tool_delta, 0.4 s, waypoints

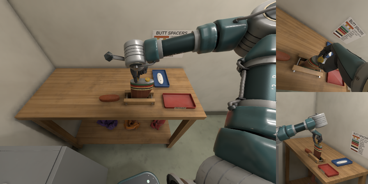R -7 366 419, 0 100 0, 16 0 99, 18, tips 13 31 124, 25 63 126, 6 66 123, -10 42 56, -22 42 51. Base. Head -18 48. Camera 1365, 0 75 66, 100 -1 0

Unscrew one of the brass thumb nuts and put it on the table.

R500500499498500418486t505508498i498490497m500501500r500500500l500500500 B500500500 E500500
